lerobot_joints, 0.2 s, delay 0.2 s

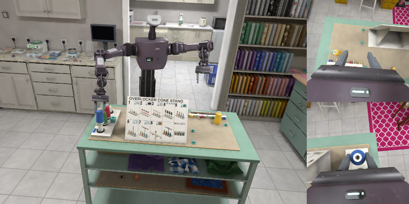R joints 89 59 -97 64 -55 -8 -70, 667 -497 990, 48 -14 -87, -28 -96 0, 46. L joints 113 63 -98 99 -68 -1 -68, 610 289 1159, 55 -15 -82, -27 -96 0, 61. Torso joints 779. Base. Camera 2098 -441 1808, -86 20 -46, 21 98 4
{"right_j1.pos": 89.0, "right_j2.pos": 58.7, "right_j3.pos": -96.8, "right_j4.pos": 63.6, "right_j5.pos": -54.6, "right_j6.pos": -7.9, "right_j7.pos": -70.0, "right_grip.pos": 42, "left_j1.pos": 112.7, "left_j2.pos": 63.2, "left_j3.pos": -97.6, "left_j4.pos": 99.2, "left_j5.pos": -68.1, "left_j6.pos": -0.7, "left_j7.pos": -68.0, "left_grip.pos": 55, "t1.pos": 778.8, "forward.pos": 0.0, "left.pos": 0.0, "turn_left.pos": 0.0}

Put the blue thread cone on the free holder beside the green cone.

{"right_j1.pos": 82.6, "right_j2.pos": 57.1, "right_j3.pos": -97.6, "right_j4.pos": 61.1, "right_j5.pos": -47.5, "right_j6.pos": -7.6, "right_j7.pos": -70.3, "right_grip.pos": 37, "left_j1.pos": 112.7, "left_j2.pos": 63.3, "left_j3.pos": -97.6, "left_j4.pos": 99.3, "left_j5.pos": -68.1, "left_j6.pos": -0.7, "left_j7.pos": -68.0, "left_grip.pos": 55, "t1.pos": 778.9, "forward.pos": 0.0, "left.pos": -0.1, "turn_left.pos": 0.0}
